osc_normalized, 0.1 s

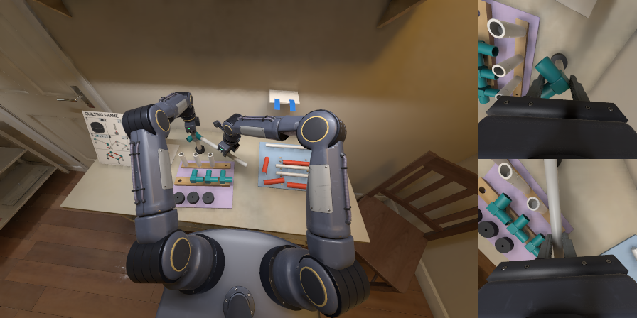R 531 126 150, 13 22 -97, 87 -50 0, 20. L 639 321 140, 1 -1 -100, 96 29 0, 50. Base. Camera 47 10 780, 58 6 -81, 11 -99 0

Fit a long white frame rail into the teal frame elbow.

[0.011, 0.018, 0.002, 0.000, 0.000, 0.000, 1.00, 0.000, 0.000, 0.000, 0.000, 0.000, 0.000, 0.27, 0.000, 0.000, 0.000]
